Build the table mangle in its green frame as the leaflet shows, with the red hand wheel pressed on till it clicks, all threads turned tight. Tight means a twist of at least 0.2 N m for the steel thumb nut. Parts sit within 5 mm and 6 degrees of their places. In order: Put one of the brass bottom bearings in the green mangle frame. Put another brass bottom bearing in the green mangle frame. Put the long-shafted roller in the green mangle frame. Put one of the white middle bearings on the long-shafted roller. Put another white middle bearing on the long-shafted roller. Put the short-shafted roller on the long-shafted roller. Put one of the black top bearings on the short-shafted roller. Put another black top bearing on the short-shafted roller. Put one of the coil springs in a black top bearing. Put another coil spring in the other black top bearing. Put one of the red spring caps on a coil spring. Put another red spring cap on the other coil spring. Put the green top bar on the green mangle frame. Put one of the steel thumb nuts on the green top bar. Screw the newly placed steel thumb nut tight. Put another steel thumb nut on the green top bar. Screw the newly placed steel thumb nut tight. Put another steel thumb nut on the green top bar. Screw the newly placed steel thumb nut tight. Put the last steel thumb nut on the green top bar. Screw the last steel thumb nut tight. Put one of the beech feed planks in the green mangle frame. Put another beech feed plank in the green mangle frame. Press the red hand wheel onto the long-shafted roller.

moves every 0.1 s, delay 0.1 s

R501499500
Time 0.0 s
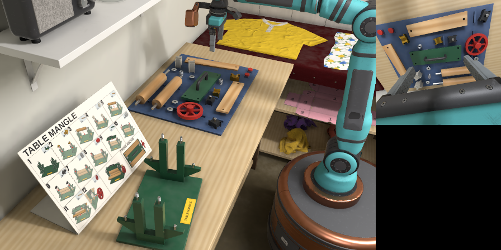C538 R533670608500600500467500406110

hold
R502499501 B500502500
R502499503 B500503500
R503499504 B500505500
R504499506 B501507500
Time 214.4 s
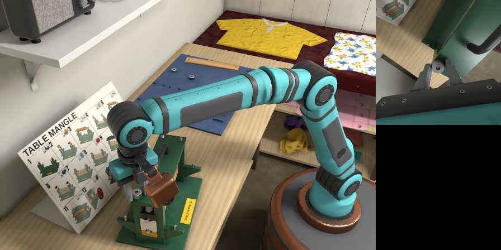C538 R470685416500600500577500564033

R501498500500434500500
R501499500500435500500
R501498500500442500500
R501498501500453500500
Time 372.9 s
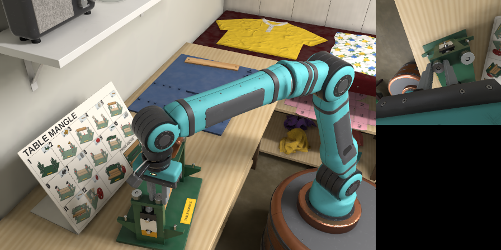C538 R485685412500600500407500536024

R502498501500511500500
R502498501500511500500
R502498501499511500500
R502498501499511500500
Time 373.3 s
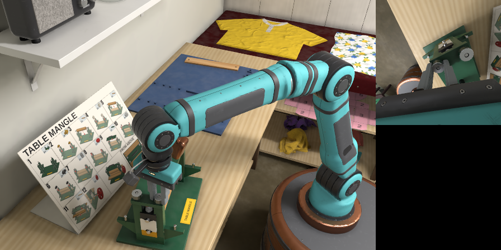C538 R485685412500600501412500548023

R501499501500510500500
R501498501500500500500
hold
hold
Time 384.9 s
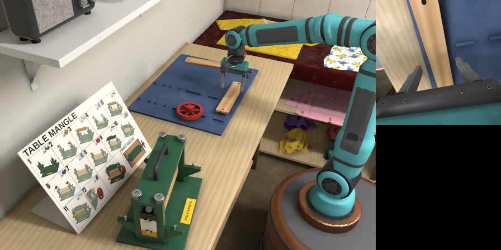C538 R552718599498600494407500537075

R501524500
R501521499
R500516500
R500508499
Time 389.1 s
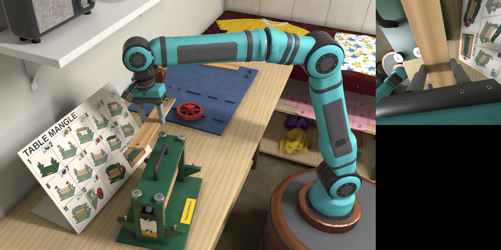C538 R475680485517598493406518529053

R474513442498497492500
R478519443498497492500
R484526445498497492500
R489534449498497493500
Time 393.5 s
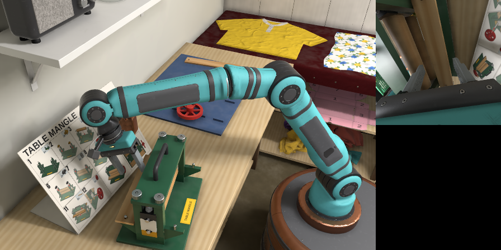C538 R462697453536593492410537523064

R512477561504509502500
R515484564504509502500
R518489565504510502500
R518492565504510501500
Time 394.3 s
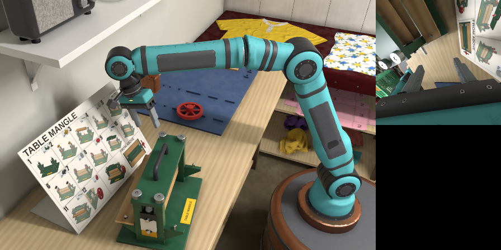C538 R473689500530595492419530550067

R521500564505513502500
R521501564505513502500
R522502564506513503500
R523502564505513503503
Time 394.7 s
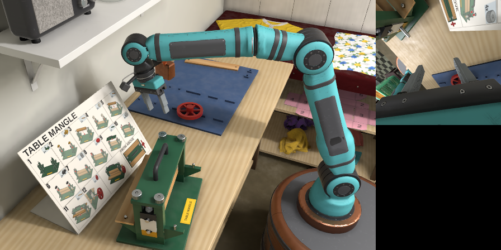C538 R479689520527596493426526562067

R523503564505514503500
R522504564505515502500
R522504564505515502500
R522505563505514502500
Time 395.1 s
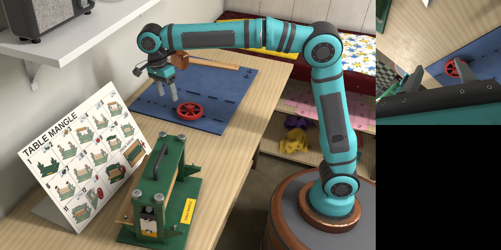C538 R487691543523597494438519576070

R523505563505514503500
R523506563505514503504
R523506563504515503500
R523506563504515503504
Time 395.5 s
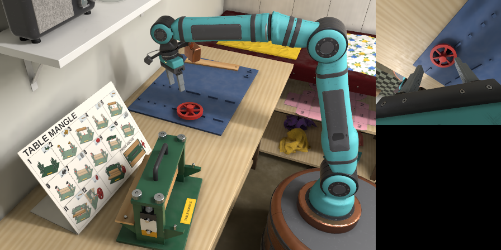C538 R495693568518598495454513588074

R523507563504515503500
R523508562504515503500
R523508562503514503500
R523509562503514503500
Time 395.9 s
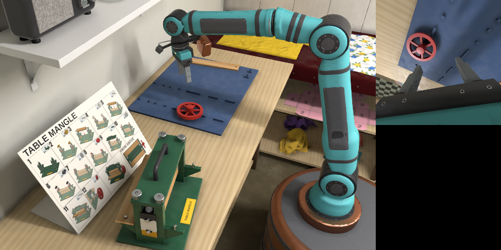C538 R503696591513599496470508595075

R524509562503514502500
R523510562503514502500
R523509561503514502500
R523510561503514503500
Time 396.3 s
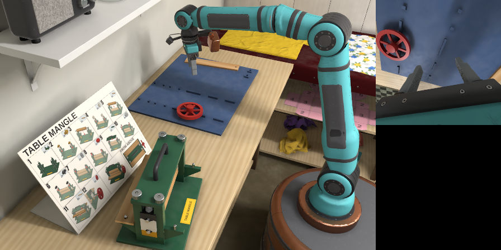C538 R510700610510599496485505599075

R524510561503514503500
R524511561503513503500
R524511561502512503500
R523512561502512502500
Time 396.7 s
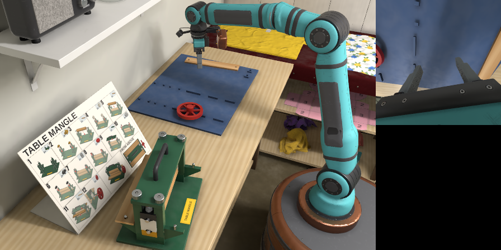C538 R518704633506600498502502600075

R523512560502512502500
R523513560502511502500
R524514560502511502500
R524515559502510502500
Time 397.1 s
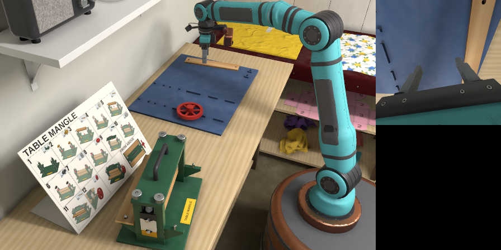C538 R526709655503600498516501599075

R522517556501509502500
R520518550501508502500
R515517538501506502500
R511515524501504501500
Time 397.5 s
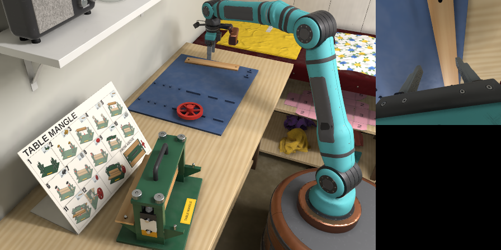C538 R534716675500600499527501596075

R505508511
hold
hold
hold
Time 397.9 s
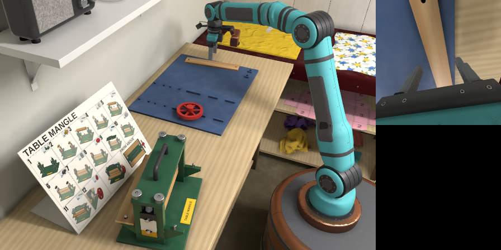C538 R536719679499600499529501596075

hold
hold
R500499497
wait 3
R500506499500501500500
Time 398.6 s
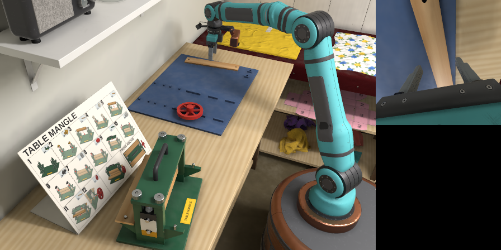C538 R536719679499600500529501596075

R500514499
R500522499
R501523499
R501520499
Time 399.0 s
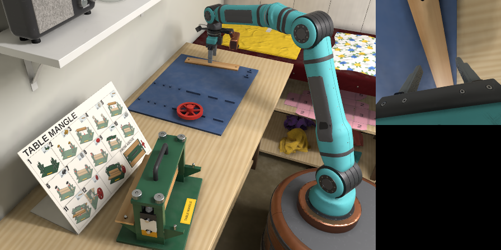C538 R536725679500600499530501595075

R501515499
R501508498
hold
hold
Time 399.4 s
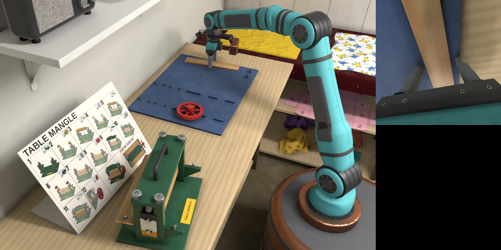C538 R536730679500600499530501595075

R500498499501500500467
hold
hold
hold
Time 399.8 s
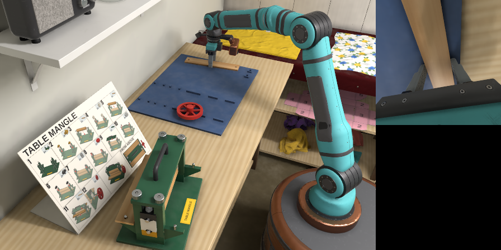C538 R536730679500600500530500595053

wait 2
R501489499
R501480498
R502475492500499500500
R502477483500497501500
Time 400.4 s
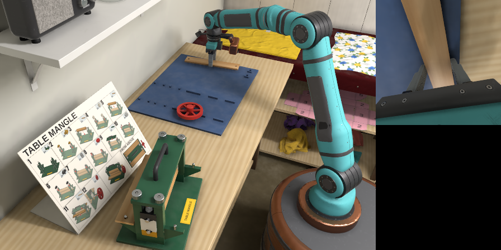C538 R536728679500600500530500595053

R504481467500493502500
R505483453501490502500
R506484441501487503500
R506486436501485503500
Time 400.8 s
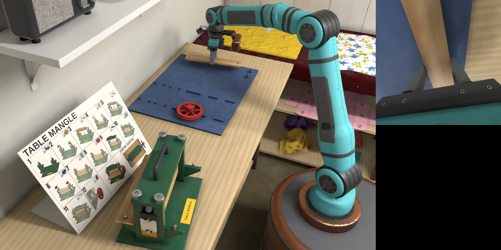C538 R537720667498600501521500598053

R505487434501484504500
R504488433502483504500
R502488432502482504500
R502489432502481504500
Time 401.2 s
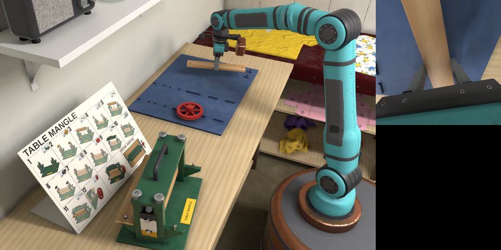C538 R538717646493600502504499600053

R501490432502480504500
R500490432503479504500
R499490432504479504500
R499490432504479504500
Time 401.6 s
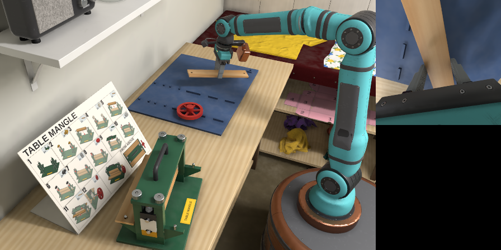C538 R539714622488599503480495598053

R498491433504478504500
R497492433504478504500
R496492433504478504500
R495492433505479505500
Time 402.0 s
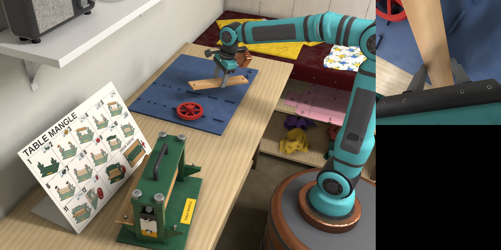C538 R538711596482598504452487587053

R495492433505479504500
R494492433506479504500
R493492433506479504500
R493492432506479504500
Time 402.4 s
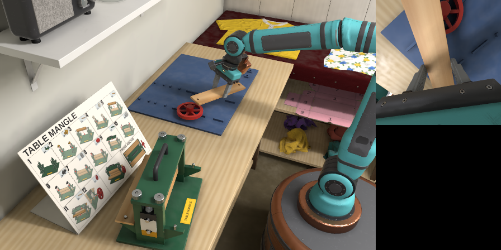C538 R536709575477597506434480573053

R492492433506480504500
R491493433506481503500
R489493433505482504500
R489494433505483503500
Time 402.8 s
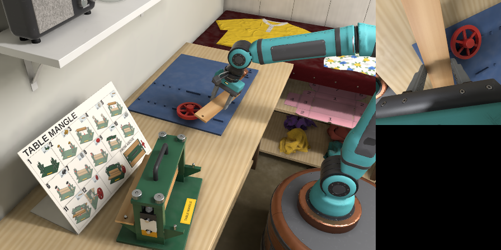C538 R533706551471595507420472552053

R489494433505484503500
R488494433506485503500
R487494433505486503500
R486494433504487502500
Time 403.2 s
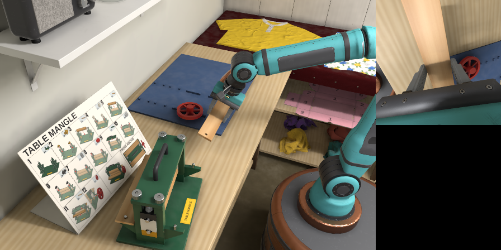C538 R530705527466594508412466533053

R485494434502491501500
R484495434
R483496434
R483496434
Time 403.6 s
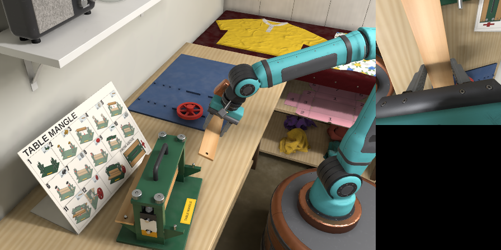C538 R525703504464593508409463520053

R482496434
R481496434
R479497434
R478498435500500500500
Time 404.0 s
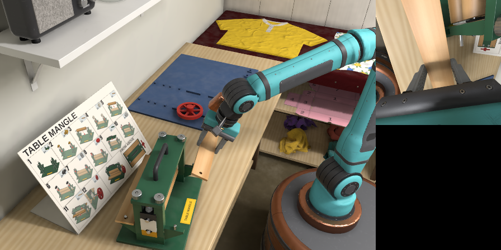C538 R519702480464593508409463520053

R476499436
R475501437
R474503441
R475504447
